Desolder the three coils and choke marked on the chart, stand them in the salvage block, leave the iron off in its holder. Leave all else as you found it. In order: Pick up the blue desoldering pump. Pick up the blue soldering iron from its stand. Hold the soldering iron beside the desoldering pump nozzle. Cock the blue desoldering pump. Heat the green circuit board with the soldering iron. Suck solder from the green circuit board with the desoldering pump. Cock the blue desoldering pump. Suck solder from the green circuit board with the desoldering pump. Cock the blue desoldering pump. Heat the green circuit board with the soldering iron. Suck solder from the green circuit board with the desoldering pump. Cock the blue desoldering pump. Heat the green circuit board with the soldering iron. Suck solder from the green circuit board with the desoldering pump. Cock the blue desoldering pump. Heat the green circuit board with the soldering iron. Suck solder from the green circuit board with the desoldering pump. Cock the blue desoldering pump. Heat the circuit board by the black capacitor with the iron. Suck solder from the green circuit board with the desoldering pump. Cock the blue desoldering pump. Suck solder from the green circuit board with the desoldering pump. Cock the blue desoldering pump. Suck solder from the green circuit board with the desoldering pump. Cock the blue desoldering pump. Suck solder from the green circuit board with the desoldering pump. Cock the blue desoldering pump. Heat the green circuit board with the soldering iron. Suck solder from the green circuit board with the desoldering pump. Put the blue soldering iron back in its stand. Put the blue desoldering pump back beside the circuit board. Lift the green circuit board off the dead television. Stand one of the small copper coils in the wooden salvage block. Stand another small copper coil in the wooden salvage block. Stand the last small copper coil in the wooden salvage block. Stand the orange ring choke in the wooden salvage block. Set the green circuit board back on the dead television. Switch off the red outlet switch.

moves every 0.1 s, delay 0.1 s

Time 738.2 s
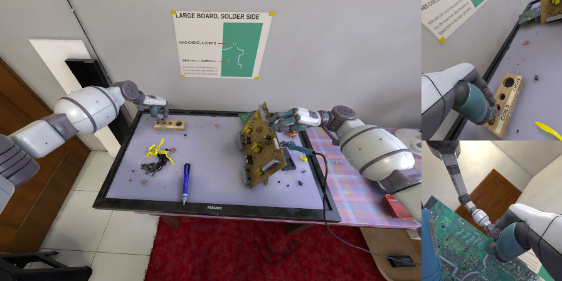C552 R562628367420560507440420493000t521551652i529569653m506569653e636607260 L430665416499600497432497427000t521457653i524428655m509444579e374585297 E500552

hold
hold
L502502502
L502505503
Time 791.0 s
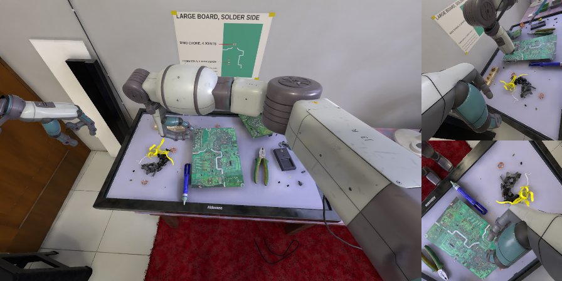C552 R478628369582555516447584487020t521538653i530578654m506578655e553561331 L383615344500600500432500427025t522474653i522410655m508446593e326539223 E500552

R542458512497492508500e553468502
R544462510497491508500
R547464510498490508500
R551468509499490507500
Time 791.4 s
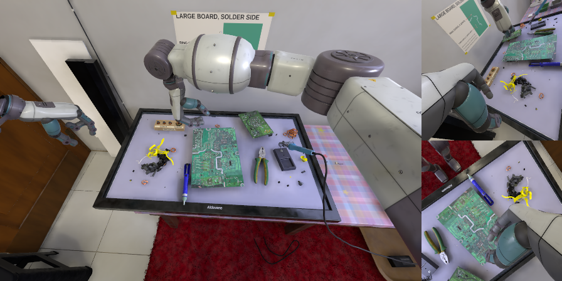C552 R492614373574563523441578478020t521538653i530578654m506578655e569552331 L383615344500600500432500427025t522474653i522410655m508446593e326539224 E500552

R554472508501489507500e562486484
R555479506502489507500e562489480
R556486504503488506500e561493476
R556493503503488506500e560497472
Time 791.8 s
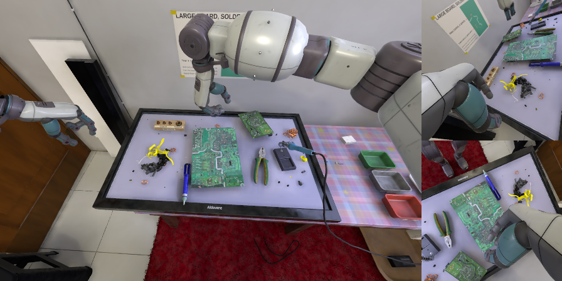C552 R515602377561570537437571468020t521538653i530578654m506578655e600547323 L383615344500600500432500427025t522474653i522410655m508446593e325539223 E500552

R556497502504488505500e559499468
R556499499506488504500e558506463
R556500497507487503500e555508460
R556500495507487502500
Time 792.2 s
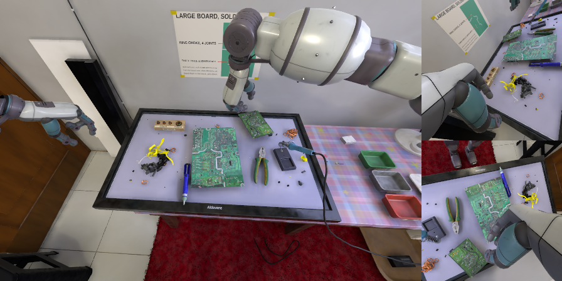C552 R534600378550571549438569463020t521538653i530578654m506578655e618547312 L383615344500600500432500427025t522474653i522410655m508446593e325539223 E500552

R554500493508487501500
R552500491509487499500
R551501489509486498500
R549500487509485497500e541495448
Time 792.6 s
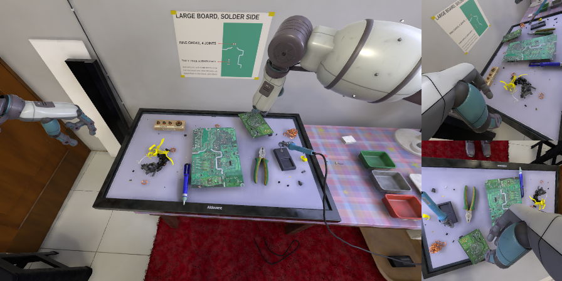C552 R555600376538565565444573460020t521538653i530578654m506578655e639549294 L383615344500600500432500427025t522474653i522410655m508446593e325539223 E500552

R547501485510485496500e539493445
R543500483510485495500e535493445
R539502481510485494500e531493445
R535501480509485493500e526494447
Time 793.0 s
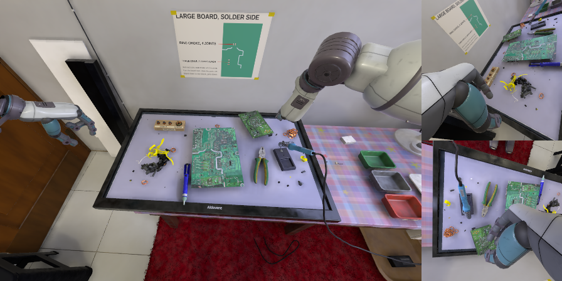C552 R576600370524552582459582460020t521538653i530578654m506578655e658546267 L383615344500600500432500427025t522474653i522410655m508446593e325539223 E500552

R531501479509485492500
R527502478509486492500
R523502478509486492500
R519502477508485491500
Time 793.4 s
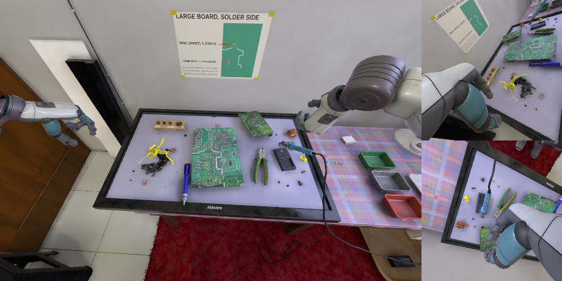C552 R587600362511539591476590464020t521538653i530578654m506578655e666544247 L383616345500600500432500427025t522474653i522410655m508446593e325539224 E500552

R515501477507485490500
R512500476507486489500
R509499476507486489500
R506500480505489492500
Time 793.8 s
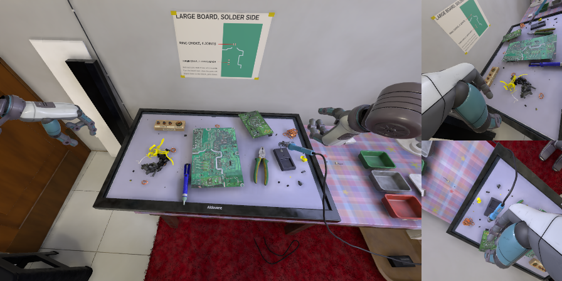C552 R593600353497529596496596471020t521538653i530578654m506578655e670541230 L383616345500600500432500427025t522474653i522410655m508446593e325539224 E500552

R502500489502494496500
hold
hold
R500501501500500500500
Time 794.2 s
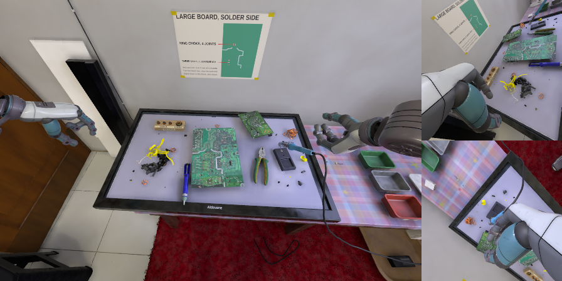C552 R593600349491526596504597474020t521538653i530578654m506578655e670540226 L383616345500600500432500427025t522474653i522410655m508446593e325539224 E500552

hold
hold
hold
hold
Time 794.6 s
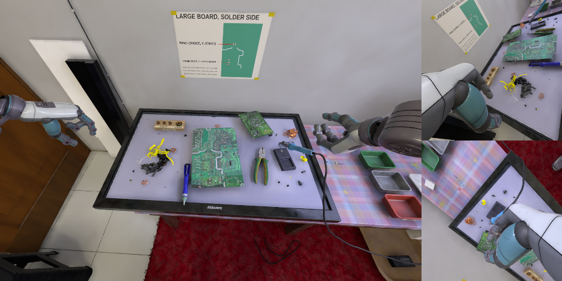C552 R593600349491526596504597474020t521538653i530578654m506578655e670540226 L383616345500600500432500427025t522474653i522410655m508446593e325539224 E500552

E492498
E469495
E435490
E402486
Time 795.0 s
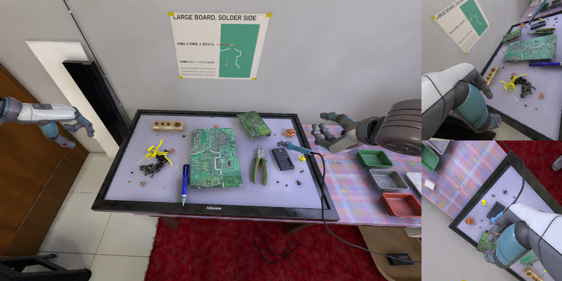C551 R587600354486526595505597474020t521538653i530578654m506578655e670540236 L377616338500600500436500423025t522474653i522410655m508446593e326540214 E497551

E381483
E379483
E396485
E429490
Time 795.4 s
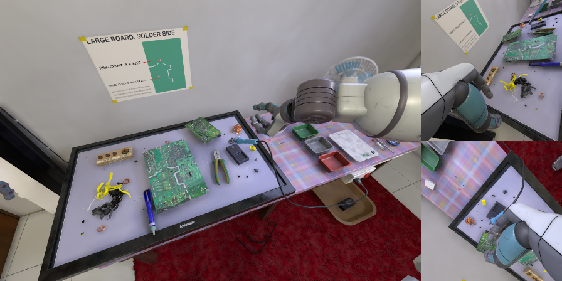C548 R532601378450526582515597478020t521538653i530578654m506578655e655541301 L345617282500600500471500404025t522474653i522410655m508446593e346541148 E474548

hold
hold
hold
hold
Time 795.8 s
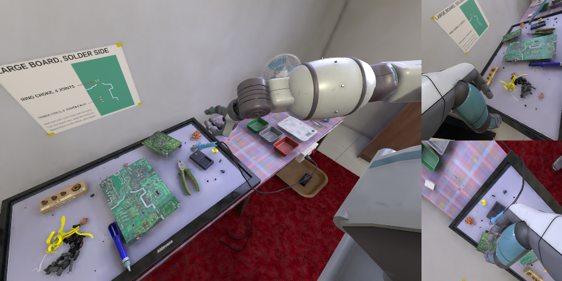C546 R496602381431526568520597483020t521538653i530578654m506578655e633542337 L337618243500600500495500400025t522474653i522410655m508446593e371541113 E460546

hold
hold
hold
B500498499
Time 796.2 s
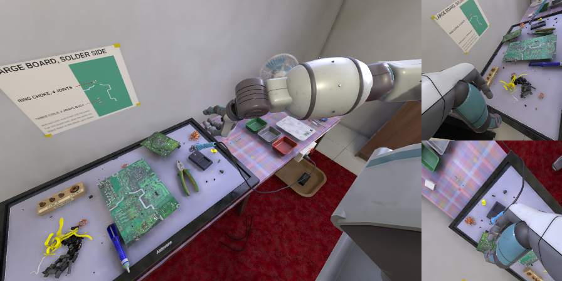C546 R495602381431526567520597483020t521538653i530578654m506578655e633542337 L337618243500600500495500400025t522474653i522410655m508446593e371541113 E460546

B499495497
B497491494
B495487490
B494483487
